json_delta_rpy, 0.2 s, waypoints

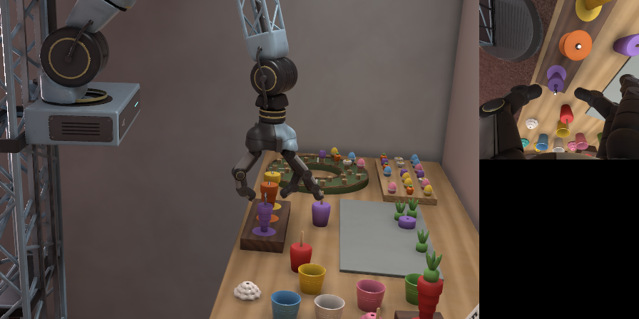R 514 -82 123, 0 0 -100, 98 22 0, 58, tips 0 -43 166, 30 113 166, 0 38 166, -30 112 167. Base. Camera 415 -1494 636, 2 96 -29, 100 -1 3

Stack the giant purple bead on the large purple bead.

{"arm": {"position": {"x": 25.3, "y": 7.8, "z": 29.9}, "rotation": {"roll": 0.0, "pitch": 0.1, "yaw": 0.3}, "grip": 0.44, "thumb": {"thumb_x": 0.0, "thumb_y": -3.8, "thumb_z": 8.5}, "index": {"index_x": 0.0, "index_y": 9.5, "index_z": -7.5}, "middle": {"middle_x": 0.0, "middle_y": 5.5, "middle_z": 9.1}, "ring": {"ring_x": 0.0, "ring_y": 11.6, "ring_z": -9.1}}}
